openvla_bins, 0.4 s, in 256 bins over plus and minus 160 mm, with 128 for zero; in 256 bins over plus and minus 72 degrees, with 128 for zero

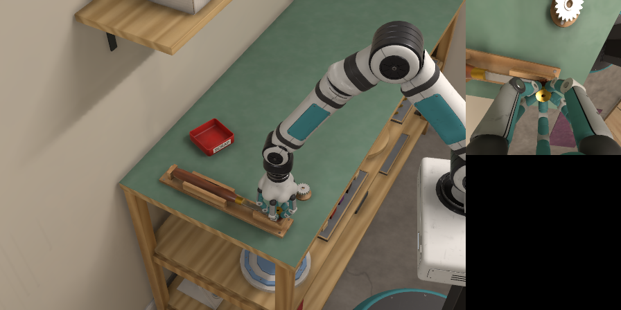R 126 154 1663, 5 69 73, 28 69 -67, 21, tips 0 -19 147, 18 -6 146, 11 15 147, -11 15 147, -18 -6 146. Base. Camera 1393, -5 -69 -73

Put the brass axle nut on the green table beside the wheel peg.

128 127 127 125 82 78 10 128 128 128 128 128 128 128 128 128 128 128 128 128 128 128 128 128 128
